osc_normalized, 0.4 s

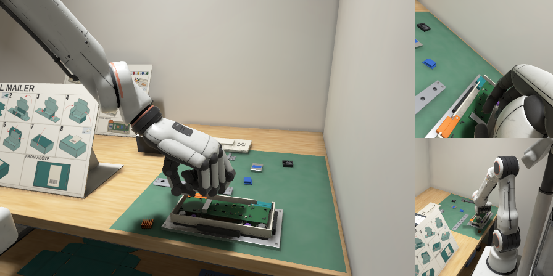R 338 -436 856, 2 -8 -100, 7 -99 8, 10, tips 24 44 155, 25 89 157, 9 62 105, -14 57 94, -31 56 84. Base. Camera -175 -573 1199, 91 21 -36, 21 -98 -4

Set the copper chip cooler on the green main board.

[-0.041, 0.096, -0.003, -0.050, -0.003, 0.342, 0.85, 0.000, 0.000, 0.000, 0.000, 0.000, 0.000, 0.000, 0.000, 0.000, 0.000, 0.000, 0.000, 0.000, 0.000, 0.000, 0.000, 0.000, 0.000]
